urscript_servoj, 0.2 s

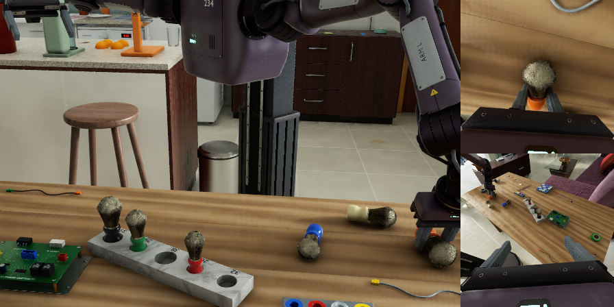R joints 96 58 -70 100 -68 39 -117, 505 -108 367, 6 78 -62, 100 -6 2, 110. L joints 22 107 -84 73 -56 41 -68, 76 661 19, -22 -28 -93, 78 -62 0, 34. Torso joints 726. Base. Camera 860 1016 504, -58 -72 -37, -78 63 1
servoj([1.6731, 1.0106, -1.2234, 1.7417, -1.1897, 0.6734, -2.0394]) # right
rq_move(0) # right
servoj([0.3908, 1.8676, -1.4651, 1.2742, -0.9707, 0.7088, -1.1852]) # left
rq_move(176) # left
set_torso([0.726])
set_base([0.000, 0.000, 0.0000])

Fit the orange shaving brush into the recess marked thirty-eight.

servoj([1.6726, 1.0128, -1.2232, 1.7423, -1.1895, 0.6745, -2.0405]) # right
servoj([0.3965, 1.9347, -1.4227, 1.3435, -1.0102, 0.6992, -1.1804]) # left
rq_move(255) # left
